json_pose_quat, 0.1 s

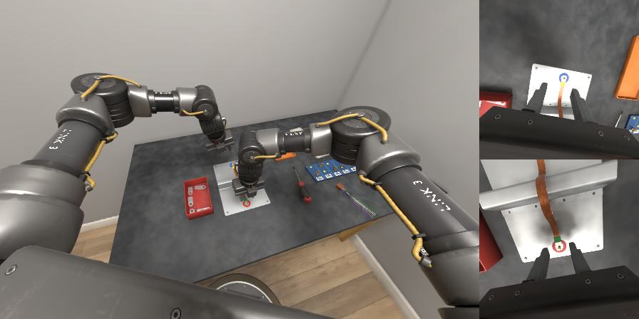R 458 46 47, 4 2 -100, 48 -88 0, 39. L 621 178 115, 27 -8 -96, 42 -89 19, 45. Base. Camera 128 15 630, 66 12 -74, 18 -98 0
{"right": {"position": [0.458, 0.046, 0.047], "rotation": [0.007, -0.968, -0.249, -0.021], "gripper": 0.039}, "left": {"position": [0.621, 0.178, 0.115], "rotation": [0.069, 0.963, 0.227, 0.124], "gripper": 0.045}, "base": [0.000, 0.000, 0.000]}

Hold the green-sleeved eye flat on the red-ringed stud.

{"right": {"position": [0.460, 0.035, 0.074], "rotation": [0.023, -0.957, -0.283, -0.061], "gripper": 0.045}, "left": {"position": [0.620, 0.176, 0.114], "rotation": [0.068, 0.964, 0.227, 0.124]}}
